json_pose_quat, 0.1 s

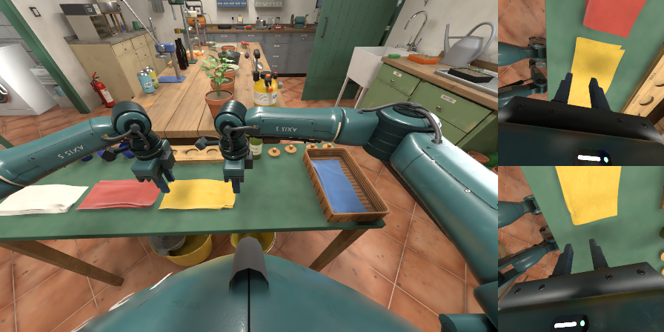R 419 36 913, 0 0 -100, 100 0 0, 32. L 421 240 913, 1 -1 -100, 100 -1 1, 32. Base. Head 0 45. Camera 111 1 1295, 71 0 -71, 0 -100 0
{"right": {"position": [0.419, 0.036, 0.913], "rotation": [0.001, 0.709, 0.705, 0.001], "gripper": 0.032}, "left": {"position": [0.421, 0.240, 0.913], "rotation": [0.005, 0.710, 0.704, 0.000], "gripper": 0.032}, "base": [0.000, 0.000, 0.000], "head": [0.000, 0.785]}

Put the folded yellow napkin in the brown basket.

{"right": {"position": [0.419, 0.035, 0.913], "rotation": [0.000, 0.709, 0.705, 0.002]}, "left": {"position": [0.421, 0.239, 0.913], "rotation": [0.004, 0.710, 0.704, 0.001]}, "base": [-0.010, 0.016, 0.029], "head": [0.002, 0.783]}
